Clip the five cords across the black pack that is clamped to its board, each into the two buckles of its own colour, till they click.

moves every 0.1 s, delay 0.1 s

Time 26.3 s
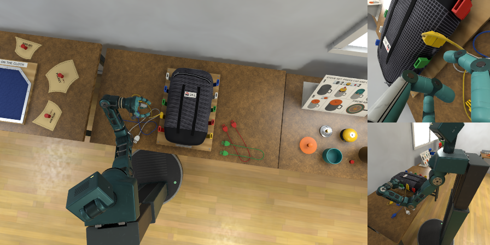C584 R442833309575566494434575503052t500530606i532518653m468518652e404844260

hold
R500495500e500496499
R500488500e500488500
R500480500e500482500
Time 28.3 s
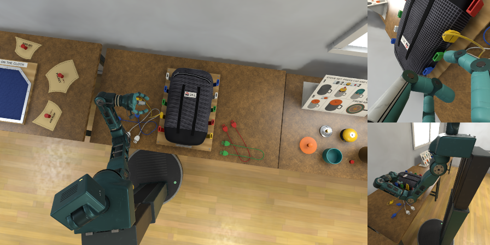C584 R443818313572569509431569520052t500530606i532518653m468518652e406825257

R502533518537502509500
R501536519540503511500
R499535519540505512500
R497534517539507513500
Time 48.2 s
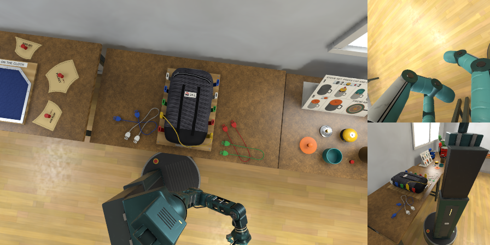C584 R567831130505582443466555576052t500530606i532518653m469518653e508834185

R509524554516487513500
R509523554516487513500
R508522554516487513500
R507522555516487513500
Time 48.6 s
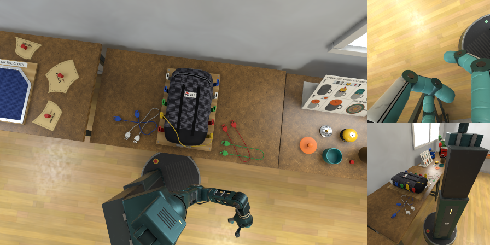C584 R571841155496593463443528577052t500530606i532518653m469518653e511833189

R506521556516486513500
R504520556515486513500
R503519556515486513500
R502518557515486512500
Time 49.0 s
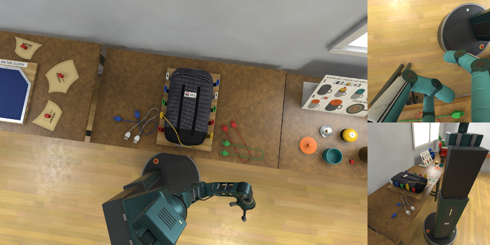C584 R572851180482597482424498565051t500529607i532518653m469518653e515831194

R501517557515486512500
R500515558515486513500
R498514558515486513500
R496512558515486513500
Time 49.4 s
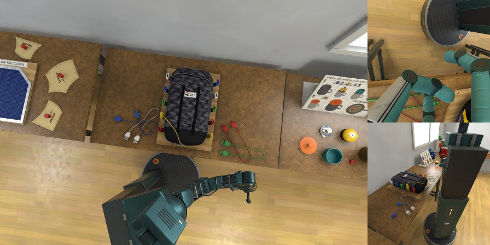C584 R571857206465594496415470544052t500530606i532518653m469518653e520828200

R494509559514487513500
R491506558514489514500
R489504555513490514500
R489504546511493512500
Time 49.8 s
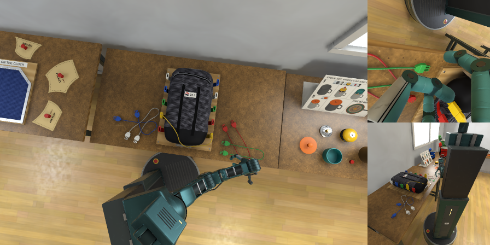C584 R566860231445584506419446520051t500529607i532518653m469518653e525823208

R490505536508495509500
R493509523505498506500
R496512512503499503500
R499508504502500501500
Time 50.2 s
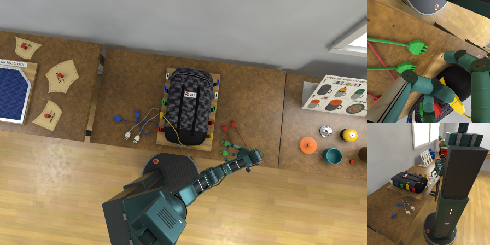C584 R562864243436577509424436512052t500530606i532518653m469518653e527821212

hold
hold
R500500500
R500502500
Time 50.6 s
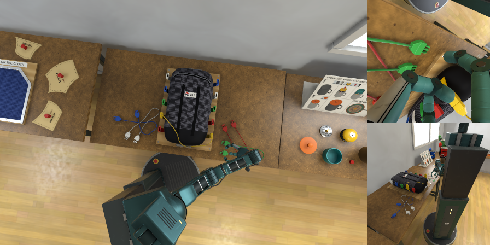C584 R562864243436577510424436511051t500529606i532518653m469518653e527821211

R501511498500503500500
R501520496500506500500
R500523497
R500523499
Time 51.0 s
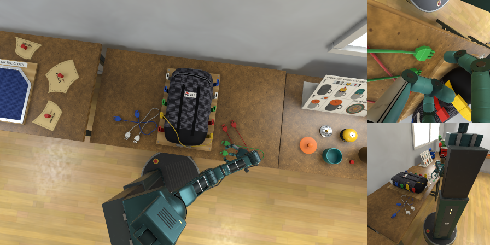C584 R562872242437576513425435515052t500530606i532518653m469518653e526822210

R500518500
R500513501
R500508500
R500505500
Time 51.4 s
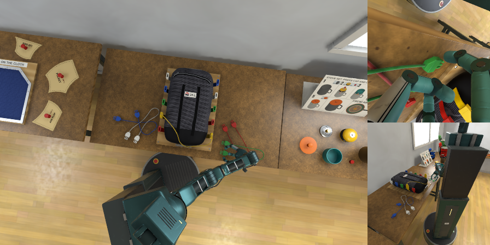C584 R562878242437576513425436515052t500530606i532518653m469518653e526823210

hold
hold
hold
Ri491495500m509495500
Ri485491500m516491500
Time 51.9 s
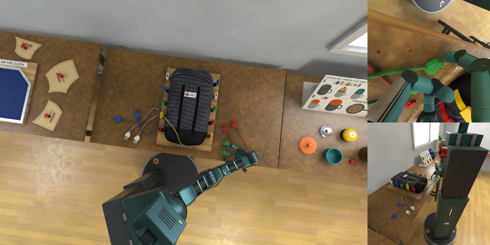C584 R562878242437577513425436515051t500529607i532518653m469518653e526823210

Ri484491500m516491500
Ri488493499m512493499
Ri485491497m515492497
R500501500i481489495m520488494
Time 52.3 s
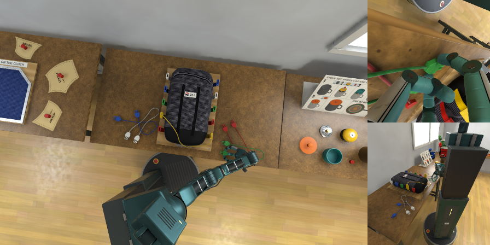C584 R563878242437577513425436515037t500530606i522513655m478513655e526823210

hold
R499502500500501500500
R499502500
Ri481489492
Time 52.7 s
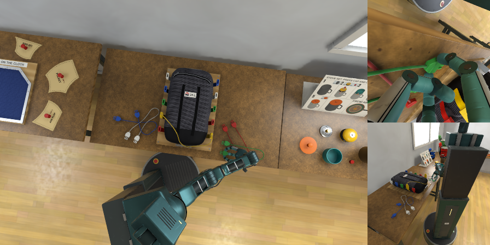C584 R563878242437577514425436516036t500529606i522513657m479512657e526823210

hold
hold
R499492501
R499481504499499498500
R501472514496498494500
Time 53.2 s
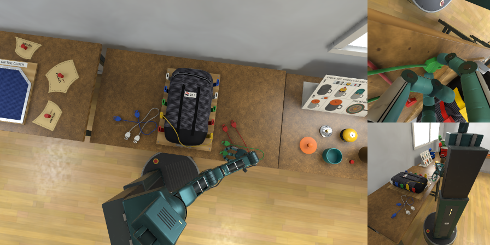C584 R563875242437577513425436516036t500529606i522513657m479512657e525823210

R502467525492498489500
R501465537490498483500
R500465546488498479500
R498464550489499475500
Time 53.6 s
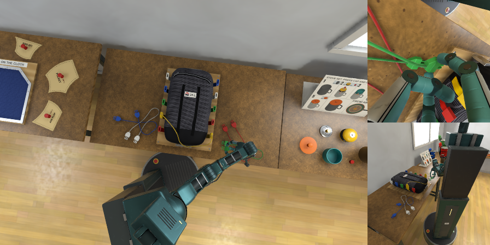C584 R564861255454589501413455520036t500530606i522513657m479512657e523820222

R495464549491499474500
R493464547492499473500
R491463545493500472500
R488462544494500470500
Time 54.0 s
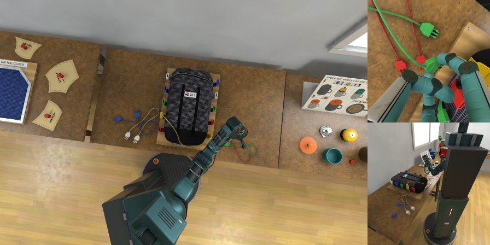C584 R562846276493599488403496522036t500529607i522513657m479512657e513814239

R485462544495499469500
R481464542496498469500
R476467541497497468500
R469475538498495469500
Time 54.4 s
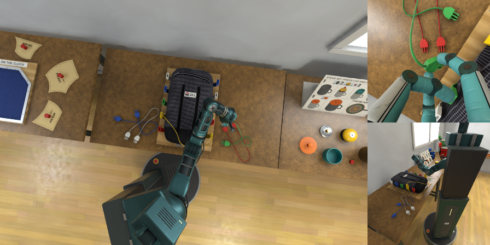C584 R556829295539591482411542519036t500530606i522513657m479512657e498809251

R465484535499493471500
R467497528500493478500
R472507520500494485500
R482513511500496491500
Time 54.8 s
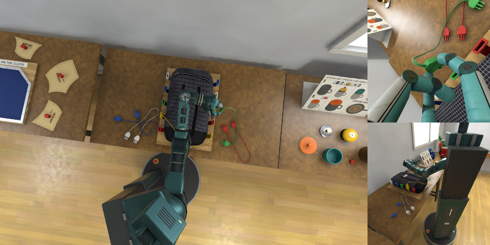C584 R542823309571569487432572511036t500529606i522513657m479512657e484809254

R491515505500497496500
R497510502
R499504500500500500500
hold
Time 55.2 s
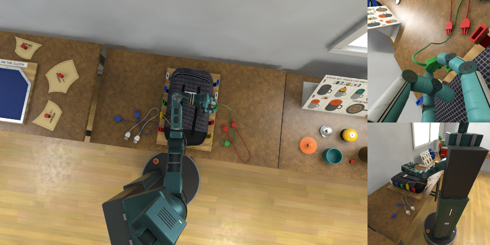C584 R539828311576564490436577509036t500530606i522513657m479512657e482810253

hold
hold
hold
hold
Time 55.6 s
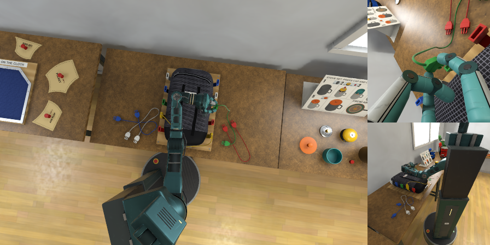C584 R539828311576564489436577509036t500530606i522513657m479512657e482810253

hold
hold
hold
hold
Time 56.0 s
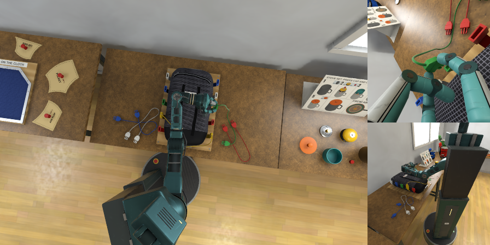C584 R539828311576564489436577509036t500529606i522513657m479512657e482810253

hold
hold
hold
hold
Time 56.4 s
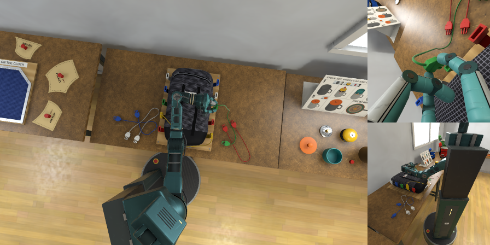C584 R539828311576564489436577509036t500530606i522513657m479512657e482810253

hold
hold
hold
hold
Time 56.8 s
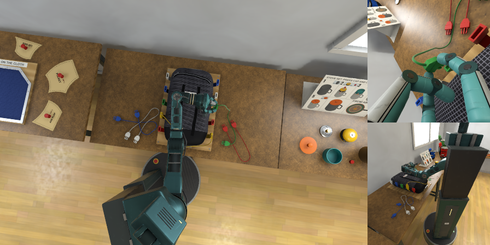C584 R539828311576564489436577509036t500529607i522513657m479512657e482810253

R498505500499498500500
R497510500497496500500
R497512500
R499512500
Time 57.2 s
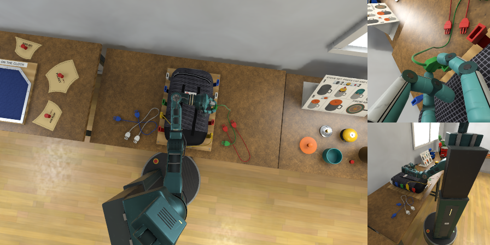C584 R538832311576564490436577505036t500530606i522513657m479512657e481811252

R500510500
R500508500
R500508500
R500508500
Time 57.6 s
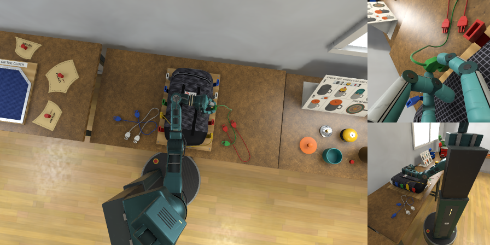C584 R538836311576564490436577505036t500529606i522513657m479512657e481811252

R500509500
R501512499
R502513499
R503512500
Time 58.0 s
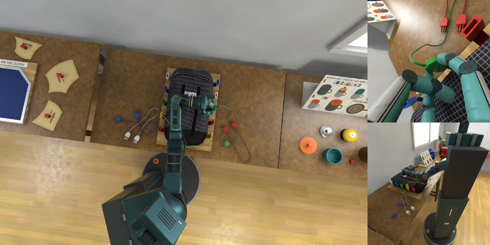C584 R537838311577564491437577505035t500530606i522512657m479512657e481811252

R503513499
R504514499
hold
hold
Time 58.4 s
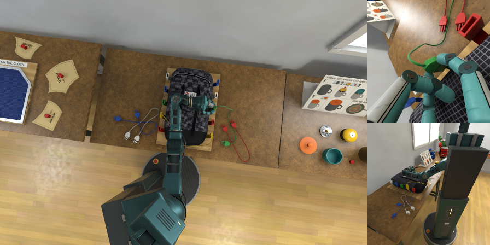C584 R537840311577563491437577505035t500530606i522513657m480512657e481811252

R503505500
R502502500
R502499500
R501498500
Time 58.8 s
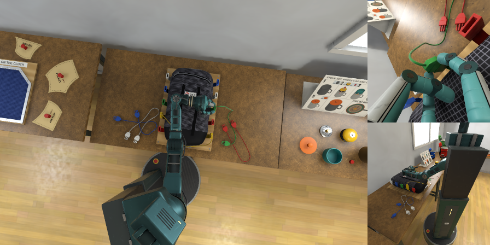C584 R537840311576564490436577505036t500529607i522513657m480512657e481811252

R501498500
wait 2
Ri511506500m487508500
Ri517510500m483510500
Ri518510499m483510499
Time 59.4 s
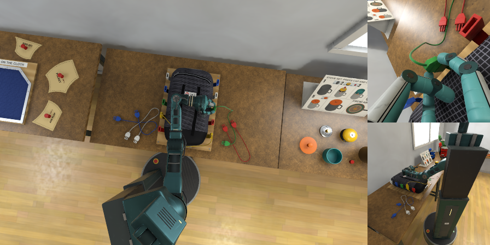C584 R538839311576564490436577505040t500530606i525514657m477513657e481811252

Ri511506499
R500500499i499499497m500500497
Ri494497497m504498497
hold
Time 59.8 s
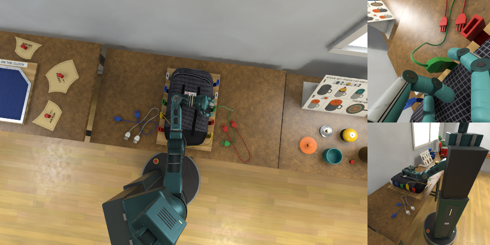C584 R538839311576564490436577505058t500530606i536521655m465520655e481811252

R500500500i497498498
Rm501499499
hold
hold
R489495501
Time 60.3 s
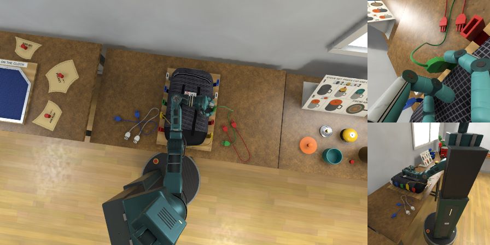C584 R538839311576564490436577505052t500529607i532518653m468518653e481811252

R477489503
R467480505
R465472504500500501500
R484465498501504507500
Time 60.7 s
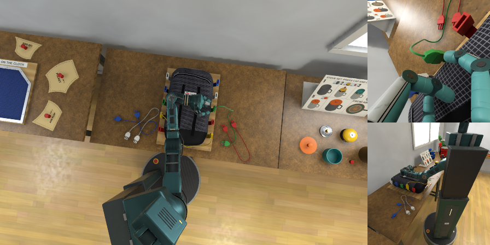C584 R527833313576564491436577505052t500530606i532518653m468518653e475809253

R510465491501508515500
R536477482501510524500
R552494474501510532500
R556509468502508535500
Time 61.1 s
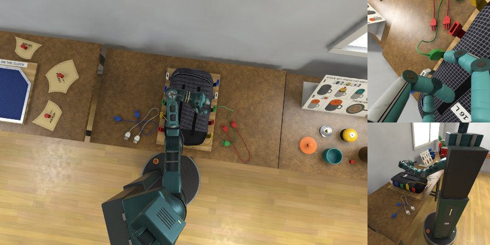C584 R533822307554583484419556514052t500529606i532518653m468518653e487805257

R551520464503505535500
R542529461503502535500
R536535459504500534500
R530538457506499533500
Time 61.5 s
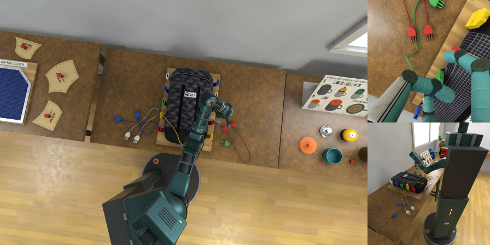C584 R553832291503599485402506521052t500530606i532518653m468518653e512806248

R526540455508499532500
R522540453510499530500
R518539453511499528500
R512535459511501523500
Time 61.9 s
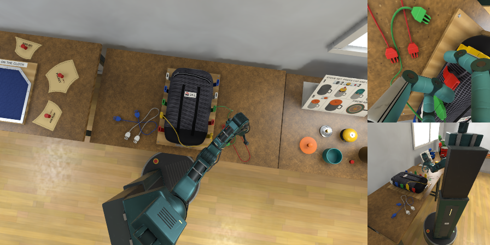C584 R563849272457590496411459517052t500530606i532518653m468518653e528811231

R508531467511502518500
R504526479508501511500
R502521488504501505500
R501512496502501501500
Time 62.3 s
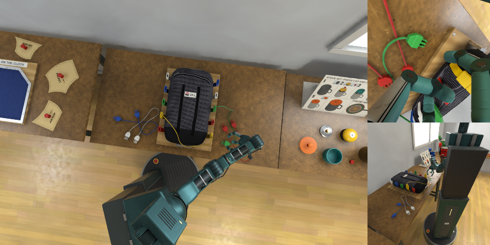C584 R565862259437577508424436511052t500529606i532518653m468518653e533813221

hold
hold
hold
R501512498499503500500
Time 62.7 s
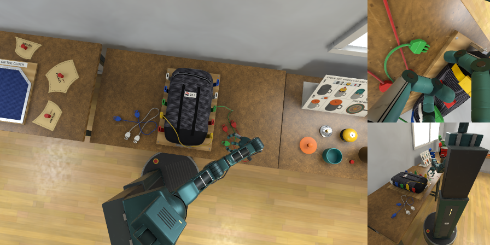C584 R565864259437577510424436511052t500530606i532518653m468518653e532813221

R501523496499505500500
R501526497500504500500
R501523499
R500518500
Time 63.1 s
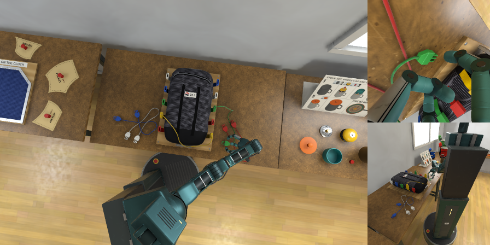C584 R566875258437577513425436515052t500529606i532518653m468518653e532814220

R500513500
R500508500
R500504500
hold
